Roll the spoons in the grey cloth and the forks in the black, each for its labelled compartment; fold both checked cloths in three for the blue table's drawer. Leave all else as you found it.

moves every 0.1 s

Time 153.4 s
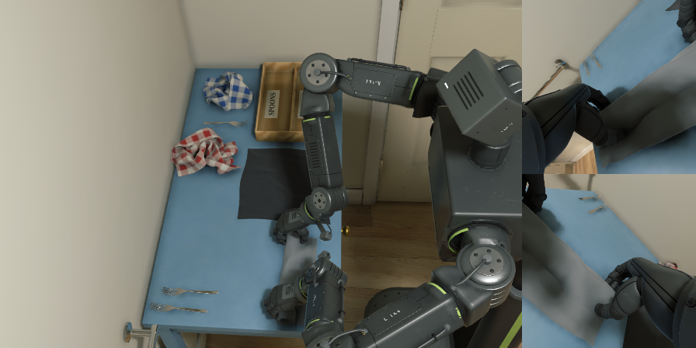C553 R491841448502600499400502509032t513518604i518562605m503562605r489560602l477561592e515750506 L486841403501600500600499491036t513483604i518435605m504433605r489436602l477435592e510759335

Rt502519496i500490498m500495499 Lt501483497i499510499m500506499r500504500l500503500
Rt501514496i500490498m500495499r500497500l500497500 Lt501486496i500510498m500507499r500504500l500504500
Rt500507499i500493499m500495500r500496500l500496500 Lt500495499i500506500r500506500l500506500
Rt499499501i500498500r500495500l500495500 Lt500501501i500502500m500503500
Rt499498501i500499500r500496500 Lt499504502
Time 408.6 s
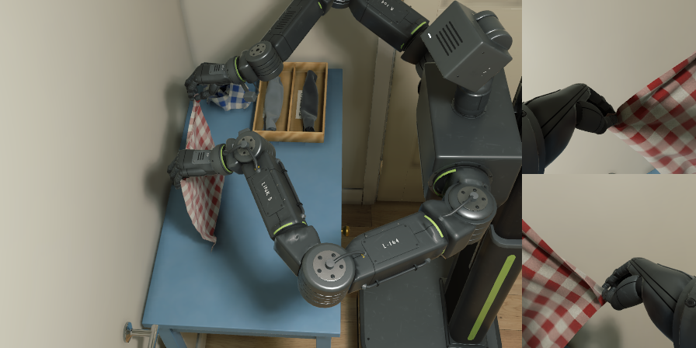C553 R438760503450587504414450507000t513539601i517550605m503548603r490545602l477547591e530725557 L433760444450587504586550492000t514461602i517453605m503455604r490459603l477457592e508743371

Rm500497499
Ri500490496
Ri500489496r500499500 Lt501486493
Rt502512495l500499500
hold
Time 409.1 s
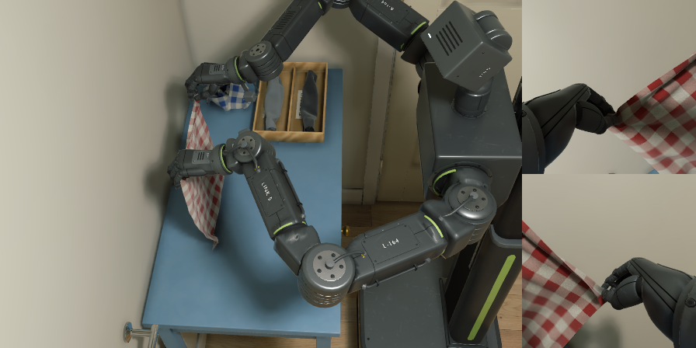C553 R438760503450587504414450507000t514539601i518549605m503547603r490545602l477547591e530725557 L433760444450587504586550492000t514461602i517453605m503456604r490459603l477457592e508743371

hold
hold
R505494500 L505494499500500499500
R509488499500500498500 L509488499
R516478498500500497500 L516478499500500497500e503485498
R523471497500500495500 L523471499499500495500e506472497
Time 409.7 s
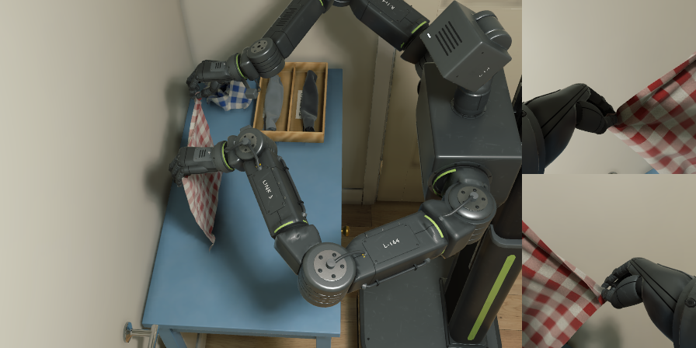C553 R440757503452587504413451507000t514540602i519550605m503547603r490544602l477546591e531723558 L435757444451587504587549492000t514461602i517453605m503456604r490459603l477457592e508742371

R529466496500500494500 L529465498499500494500e510459497
R532465496499500493500 L532465498499500493500e514454496
R533469497499501492500 L533469498499500492500e516455496
R533475497499500492500 L533475498499500492500e518458497
R533483496500500491500 L533483497499500492500e518464496
